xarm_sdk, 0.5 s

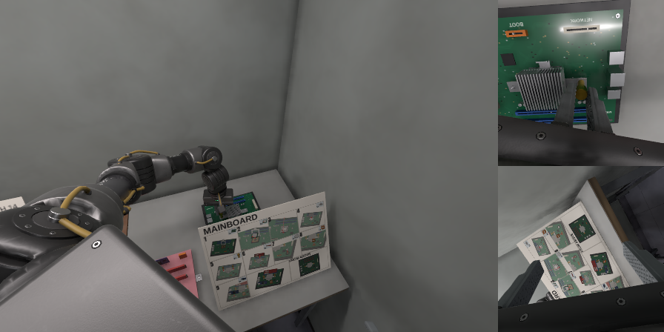R 327 -127 980, 67 53 -51, -51 -16 -84, 110. L 484 439 867, 0 0 -100, -60 80 0, 16. Base. Head 34 43. Camera 118 47 1624, 60 41 -69, 57 -82 0
right.set_servo_cartesian([326.9, -127.4, 979.9, -121.2, 9.4, -57.2])
right.set_gripper_position(850)
left.set_servo_cartesian([484.2, 438.8, 867.1, -179.8, -0.1, -143.1])
left.set_gripper_position(120)
base.move(0.0, 0.0, 0.0)
head.move(34.5, 43.5)

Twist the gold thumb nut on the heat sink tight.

right.set_servo_cartesian([327.1, -127.5, 979.8, -121.2, 9.5, -57.2])
left.set_servo_cartesian([484.3, 438.8, 864.9, -179.9, -0.1, -154.6])
left.set_gripper_position(72)
base.move(0.1, 0.0, 0.0)
